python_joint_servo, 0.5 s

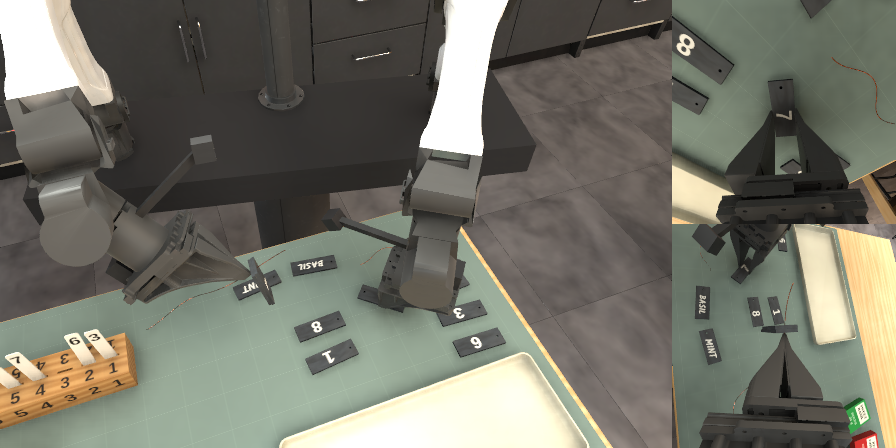R joints 13 14 109 29 55 109, 444 -78 171, 25 65 -72, 96 -6 28, 0. L joints 21 35 96 49 88 83, 404 113 14, -2 -2 -100, -88 48 0, 24. Camera 812 -21 666, -65 10 -76, 15 99 0
right.servo_j([0.220, 0.242, 1.904, 0.504, 0.955, 1.899])
right.gripper.move(0.000)
left.servo_j([0.375, 0.615, 1.674, 0.861, 1.542, 1.442])
left.gripper.move(0.024)

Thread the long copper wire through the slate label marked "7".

left.servo_j([0.356, 0.487, 1.529, 0.960, 1.343, 1.262])
left.gripper.move(0.014)
